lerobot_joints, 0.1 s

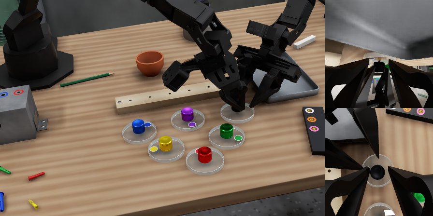R joints 48 36 76 15 53 132, 400 -26 752, 3 33 -94, 100 -3 2, 35. L joints 56 29 108 -1 -12 1, 381 0 742, 46 -68 -58, 83 56 0, 36. Camera 1090 -263 1258, -81 10 -57, 18 98 -9
{"right_j1.pos": 48.3, "right_j2.pos": 36.1, "right_j3.pos": 75.7, "right_j4.pos": 14.6, "right_j5.pos": 53.2, "right_j6.pos": 132.4, "right_grip.pos": 52, "left_j1.pos": 55.5, "left_j2.pos": 29.4, "left_j3.pos": 107.8, "left_j4.pos": -1.3, "left_j5.pos": -11.9, "left_j6.pos": 1.0, "left_grip.pos": 55}

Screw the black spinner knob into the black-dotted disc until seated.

{"right_j1.pos": 48.6, "right_j2.pos": 42.0, "right_j3.pos": 63.3, "right_j4.pos": 10.9, "right_j5.pos": 67.8, "right_j6.pos": 117.3, "right_grip.pos": 51, "left_j1.pos": 55.5, "left_j2.pos": 29.4, "left_j3.pos": 107.8, "left_j4.pos": -1.3, "left_j5.pos": -11.9, "left_j6.pos": 1.0, "left_grip.pos": 55}
